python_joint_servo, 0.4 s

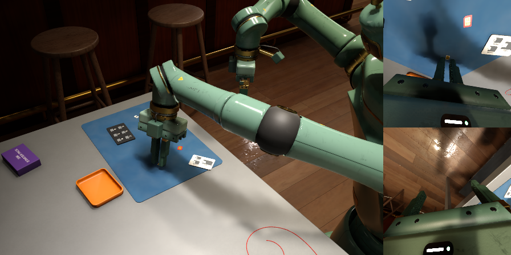R joints 141 34 -97 106 -102 113 -146, 513 -130 78, 0 0 -100, 0 100 0, 110. L joints 130 1 -115 45 142 -112 144, 714 111 20, 10 25 -96, -93 37 1, 12. Torso joints 109. Camera 548 787 645, 10 -79 -60, -99 -12 0
right.servo_j([2.458, 0.595, -1.698, 1.854, -1.772, 1.967, -2.543])
right.gripper.move(0.110)
left.servo_j([2.276, 0.016, -2.004, 0.781, 2.478, -1.961, 2.510])
left.gripper.move(0.012)
torso.move(0.109)

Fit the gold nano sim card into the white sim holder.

left.servo_j([2.275, 0.024, -2.001, 0.799, 2.463, -1.943, 2.504])
